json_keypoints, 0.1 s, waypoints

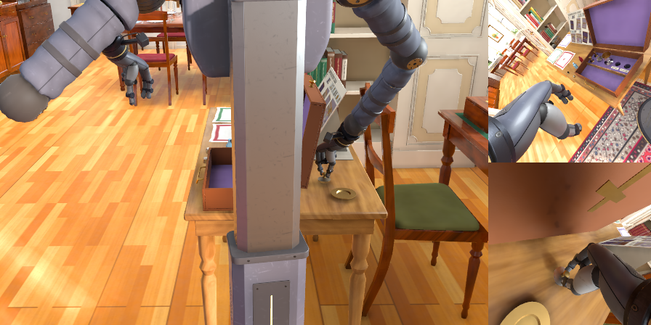R 479 -309 41, 0 0 -100, 87 50 0, 4, tips 16 33 124, 17 58 126, 7 45 63, -10 43 56, -22 42 51. L 331 268 377, 0 0 -100, -86 51 0, 52, tips 15 -13 125, 23 -81 126, 6 -80 125, -10 -40 66, -22 -39 59. Base. Camera -1038 172 742, 91 -13 -39, -14 -99 -2
{"right": {"points": [479.3, -309.2, 161.1, 469.0, -315.3, 41.1, 489.5, -303.5, 41.1], "thumb": [15.9, 32.6, 124.4], "index": [16.7, 57.5, 125.7], "middle": [6.8, 45.2, 62.6], "ring": [-10.1, 42.5, 56.0], "little": [-21.9, 41.9, 51.0]}, "left": {"points": [331.5, 268.4, 496.6, 300.1, 286.8, 376.7, 362.1, 250.0, 376.5], "thumb": [15.4, -13.5, 124.7], "index": [23.3, -80.7, 125.9], "middle": [6.2, -80.4, 125.2], "ring": [-9.8, -40.3, 65.6], "little": [-21.6, -38.6, 59.0]}, "base": [0.0, 0.0, 0.000]}

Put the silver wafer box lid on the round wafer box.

{"right": {"points": [463.0, -320.7, 194.9, 454.2, -325.7, 74.9, 471.6, -315.8, 74.9], "thumb": [17.9, 47.9, 119.8], "index": [18.5, 42.0, 119.6], "middle": [6.8, 45.2, 62.5], "ring": [-10.3, 42.8, 55.9], "little": [-21.4, 41.6, 51.2]}, "left": {"points": [332.1, 267.6, 496.7, 299.9, 286.8, 377.1, 361.9, 250.0, 376.3], "thumb": [15.2, -12.7, 124.7], "index": [24.2, -81.1, 125.9], "middle": [6.3, -80.7, 125.1], "little": [-21.4, -38.6, 59.1]}}
